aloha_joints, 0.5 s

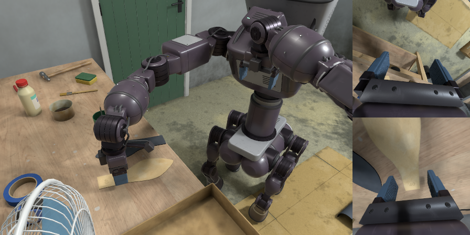R joints 111 34 -70 38 -95 90 -120, 893 -132 922, 0 -1 -100, 52 85 -1, 70. L joints 121 56 -51 135 -55 99 -68, 417 65 1115, -12 0 -99, 0 100 0, 94. Torso joints 122. Camera 1164 332 1520, -61 -51 -61, -64 77 0
[2.110, 0.973, -0.891, 2.351, -0.965, 1.726, -1.178, 1.00, 1.944, 0.589, -1.224, 0.669, -1.653, 1.573, -2.092, 0.74, 0.122]

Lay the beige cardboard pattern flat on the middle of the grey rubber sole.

[2.109, 0.972, -0.891, 2.351, -0.966, 1.724, -1.178, 1.00, 1.945, 0.579, -1.226, 0.648, -1.657, 1.563, -2.104, 0.74, 0.123]
